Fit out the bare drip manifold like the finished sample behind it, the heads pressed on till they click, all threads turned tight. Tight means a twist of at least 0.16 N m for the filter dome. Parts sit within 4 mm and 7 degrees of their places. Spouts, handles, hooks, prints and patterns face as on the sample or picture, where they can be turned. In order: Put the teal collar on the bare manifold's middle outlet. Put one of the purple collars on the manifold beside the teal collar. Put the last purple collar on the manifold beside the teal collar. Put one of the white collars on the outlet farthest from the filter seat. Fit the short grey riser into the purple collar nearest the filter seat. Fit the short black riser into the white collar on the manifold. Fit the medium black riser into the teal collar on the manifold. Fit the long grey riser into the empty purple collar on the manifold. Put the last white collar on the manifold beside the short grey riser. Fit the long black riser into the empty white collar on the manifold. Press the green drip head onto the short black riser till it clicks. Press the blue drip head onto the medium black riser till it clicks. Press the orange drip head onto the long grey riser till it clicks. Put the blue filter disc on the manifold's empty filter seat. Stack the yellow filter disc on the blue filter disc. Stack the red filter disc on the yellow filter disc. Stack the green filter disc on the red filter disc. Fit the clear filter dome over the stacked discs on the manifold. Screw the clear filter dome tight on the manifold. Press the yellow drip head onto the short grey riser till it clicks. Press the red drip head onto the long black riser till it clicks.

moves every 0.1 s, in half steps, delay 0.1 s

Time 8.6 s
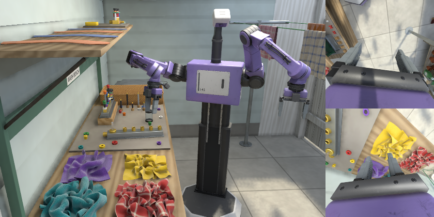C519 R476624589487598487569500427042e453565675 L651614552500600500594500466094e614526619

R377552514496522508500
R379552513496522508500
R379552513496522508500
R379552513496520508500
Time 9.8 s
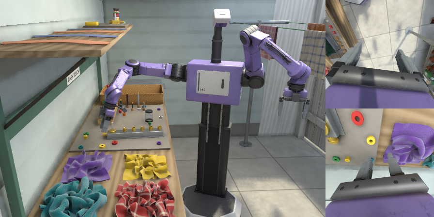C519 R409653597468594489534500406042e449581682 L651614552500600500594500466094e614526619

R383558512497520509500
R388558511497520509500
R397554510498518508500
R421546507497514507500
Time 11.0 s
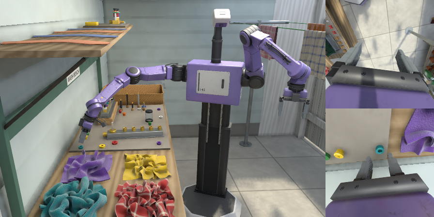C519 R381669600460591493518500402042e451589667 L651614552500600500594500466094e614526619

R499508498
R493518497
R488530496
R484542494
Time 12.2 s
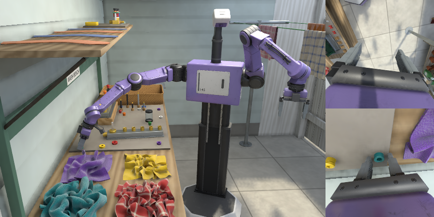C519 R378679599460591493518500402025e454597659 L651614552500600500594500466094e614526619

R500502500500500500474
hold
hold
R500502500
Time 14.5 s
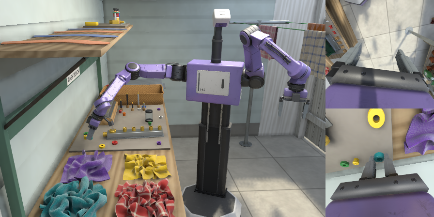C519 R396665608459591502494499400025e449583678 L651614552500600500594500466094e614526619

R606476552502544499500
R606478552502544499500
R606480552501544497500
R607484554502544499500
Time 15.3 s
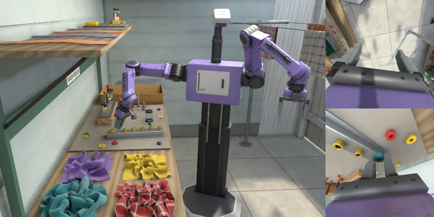C519 R436657627467591523442499418025e449584695 L651614552500600500594500466094e614526619

R608492551502544499500
R608494551502542499500
R602498550502542499500
R595502546502538499500
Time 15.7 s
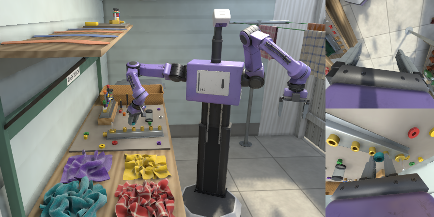C519 R455656636474591531423499436025e449586698 L651614552500600500594500466094e614526619

R574510535502530499500
R551514524502520499500
R528512513
R511508505
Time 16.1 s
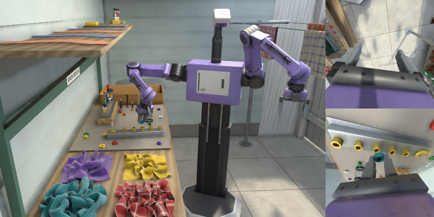C519 R466657641479591535414500448025e449587698 L651614552500600500594500466094e614526619

hold
R500504500500502500500
R500502500
hold
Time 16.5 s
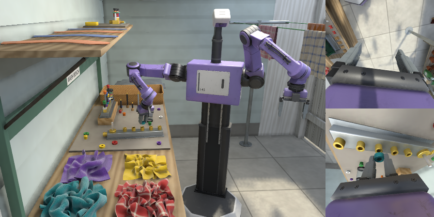C519 R466657642479591535414500449025e449587698 L651614552500600500594500466094e614526619

R500502500
R499510506
R495520511
R494530516
R492534517
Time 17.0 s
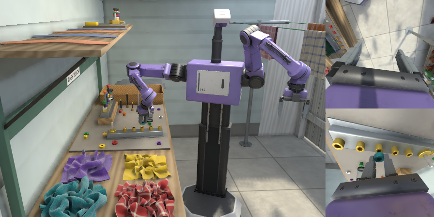C519 R466659643479591535414500449025e449588700 L651614552500600500594500466094e614526619

R494530513
R497524507
R498514501
hold
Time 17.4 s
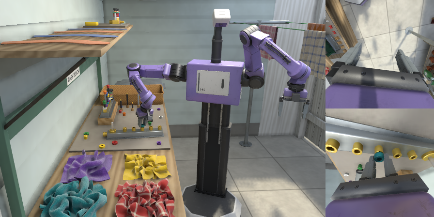C519 R465664645479591535414500449025e449589701 L651614552500600500594500466094e614526619

hold
hold
R500504500500500500511
hold
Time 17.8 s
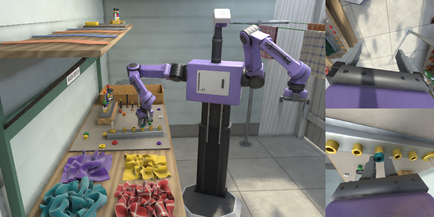C519 R465664645479591535414500449030e449589701 L651614552500600500594500466094e614526619

hold
hold
R502498499
R502482499
R502464496499502498500
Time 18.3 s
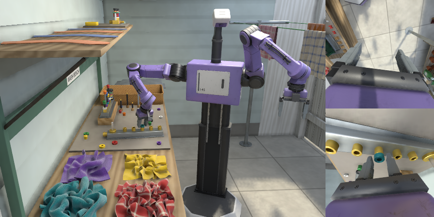C519 R465664645479591535414500449036e449589701 L651614552500600500594500466094e614526619

R517456479496512498500
R534462461493526497507
R548480442491536497500
R554500433489540495500
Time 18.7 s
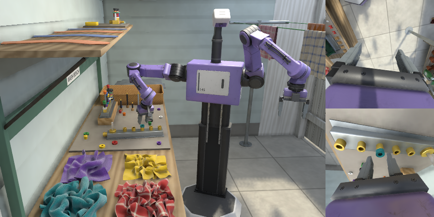C519 R469657640484593534409499458043e449585696 L651614553500600500594500466094e614526619

R556514429488542496500
R558522428487544494500
R558528428485544495500e502500434
R556532429486544497500e503510438
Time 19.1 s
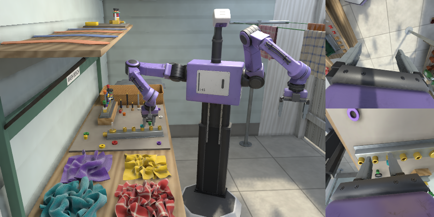C519 R479659627495595530401500484043e449581682 L651614552500600500594500466094e614526619

R556538432486542500500e505516439
R551542435487538499500e508514442
R539544450488530500500
R526538466493520500500
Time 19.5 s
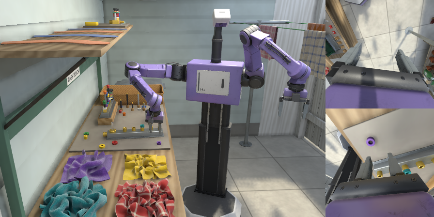C519 R489665615502597523400500509043e450583670 L651614552500600500594500466094e614526619

R513526484494510499500
hold
hold
hold
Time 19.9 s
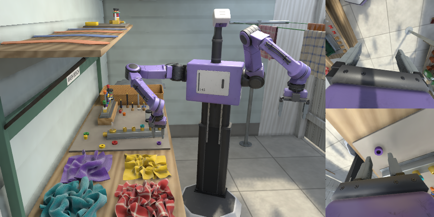C519 R492669612504598521401500516043e451585668 L651614552500600500594500466094e614526619

hold
R501514502501502502500
R502528503
R504542507
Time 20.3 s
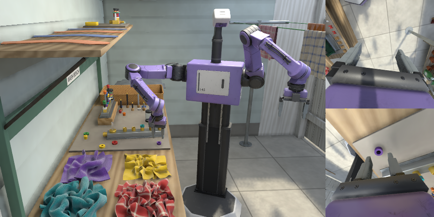C519 R492670612503598521401500517043e451585668 L651614552500600500594500466094e614526619

R504548507
R503544505
R502536503
R500520500
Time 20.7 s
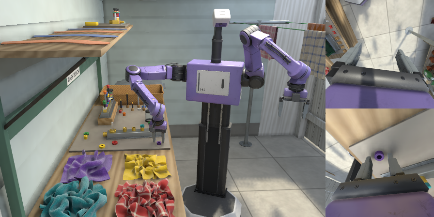C519 R492678613503598521401500517043e451588666 L651614552500600500594500466094e614526619

R500510500
hold
R500502500500500500460
R500502500500500500460
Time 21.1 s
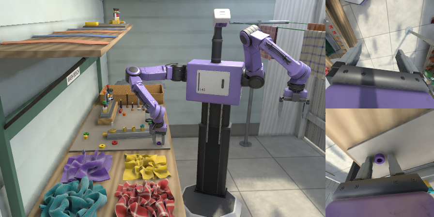C519 R492680613503598521401500517043e451588665 L651614552500600500594500466094e614526619

R500502500500500500462
hold
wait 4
R498486501
R498468504500504500500
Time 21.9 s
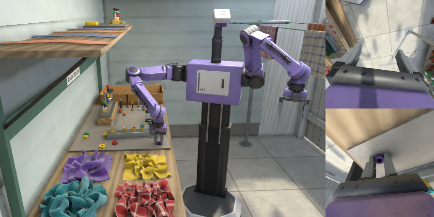C519 R492679613503598521401500517025e451588666 L651614552500600500594500466094e614526619

R492448520500514500500
R483440540500526500500
R476440559500536500500
R474448565500540500500
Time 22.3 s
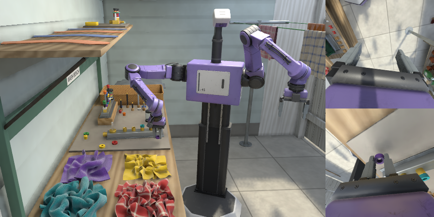C519 R489668619506598519405500531025e449585678 L651614552500600500594500466094e614526619

R473456568503542501500
R472462566503542501500
R472468566503542501500
R472472566502542499500
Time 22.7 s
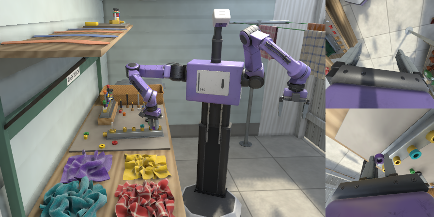C519 R484660631511598517416500555025e449589699 L651614552500600500594500466094e614526619

R474480565502540499500
R475486560503538501500
R480498546501530502500
R485506532501520502500
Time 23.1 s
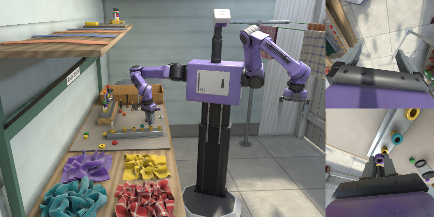C519 R479657642515598514432500573025e455596716 L651614552500600500594500466094e614526619

R491510515
R496506505
hold
hold
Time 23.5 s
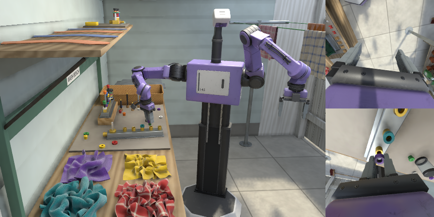C519 R478658644515598514435499576025e456597719 L651614552500600500594500466094e614526619

hold
R504512502
R505522504501502497500
R508532504
R508536504
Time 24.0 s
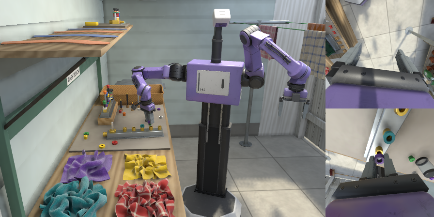C519 R479660645516598514435500576025e456597719 L651614552500600500594500466094e614526619

R508532504
R504524502
R500514500
hold
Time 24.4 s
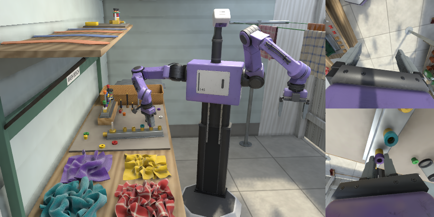C519 R480665645517598514436500576025e456597719 L651614552500600500594500466094e614526619

hold
hold
R500504500500498500511
hold
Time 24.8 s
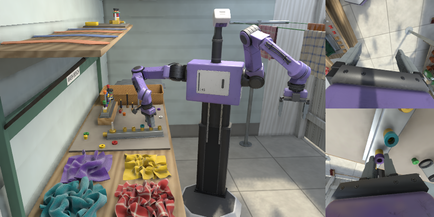C519 R480665645516598514435500576035e456597719 L651614552500600500594500466094e614526619

R500504500
hold
R500500500
R500486500500502500500
R499468498
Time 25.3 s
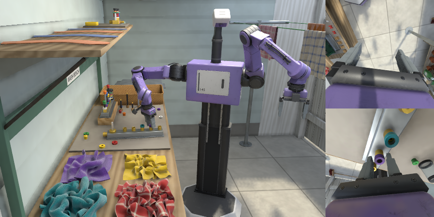C519 R480665645516598514435500576036e456597719 L651614552500600500594500466094e614526619

R490442492498502501500
R477424487495502503500
R461412478494500506500
R450408471494500509500
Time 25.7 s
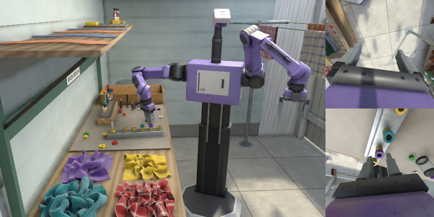C519 R477654644515598512436501577036e456598720 L651614552500600500594500466094e614526619

R441406465494500509500
R437406462492500510500
R436408461490500511500
R436412461492500513500
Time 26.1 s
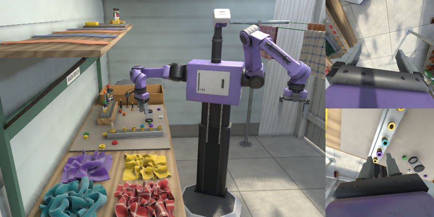C519 R466636637510599507436501577036e454594715 L651614552500600500594500466094e614526619

R436418461492500513500
R440428463492500510500
R450452471494500509500
R462474479494500506500
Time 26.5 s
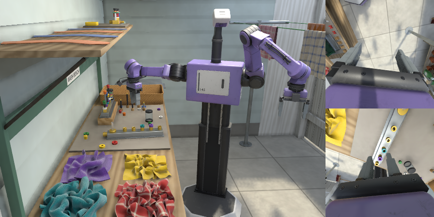C519 R455621630503600502436501577036e451590709 L651614552500600500594500466094e614526619

R482492490498500504500
R492498496
hold
R500502500
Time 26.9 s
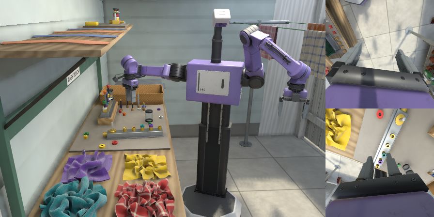C519 R451619628501600500436500577036e451589708 L651614552500600500594500466094e614526619

hold
hold
B500500495
B500500486
B500500474
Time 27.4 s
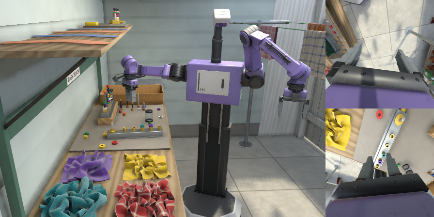C519 R451619630500600500437500578036e452589710 L649614551500600500594500465094e613526619

R499502503 B500500464
L496500501 B500500455
B500500446
R499502503 B500500438
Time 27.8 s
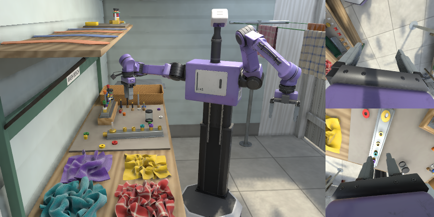C519 R445619648500600500447500585036e456589727 L632614544500600500589500453094e604526616

B500500432
L500502500 B500500427
L498502501 B500500422
B500500419
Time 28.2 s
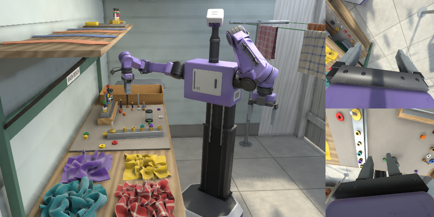C519 R441619678501600500466500594036e468590753 L601614537500600500577500436094e590526613

B500500417
R501502502 L500502500 B500500417
R501502502 B500500418
B500500421
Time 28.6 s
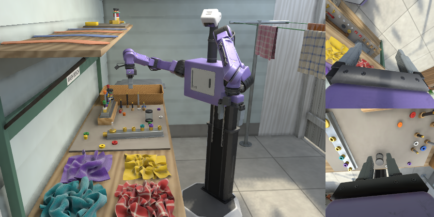C519 R444619713501600500490500600036e489590779 L565614537500600500559500419094e573526614

B499500425
B499500430
B500500436
B500500443
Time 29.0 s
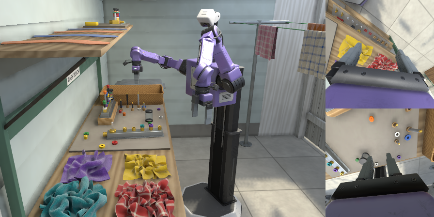C519 R453619742500600500511500599036e511590797 L536614545500600500541500409094e559526618

R498502497 L502502499 B500500452
B500500461
L503502498 B500500471
R501502497 B500500482
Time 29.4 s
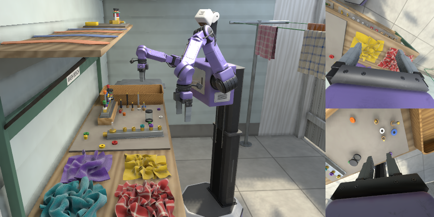C519 R461619757500600500523500597036e525590805 L520614552500600500530500404094e551526622

L503504498 B500500492
R499502496 L502504496
hold
hold
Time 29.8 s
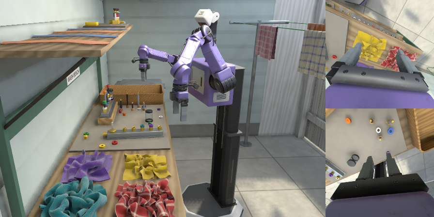C519 R462619758500600500524500597036e527589806 L518614552500600500528500404094e550526622

hold
hold
R510510501
R521520503
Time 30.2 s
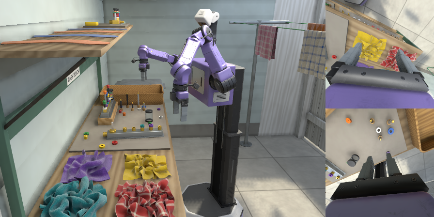C519 R462619758500600500524500597036e527590806 L518614552500600500528500404094e550526622

R537548505
R547574505500500500507
R554596505
R555604507
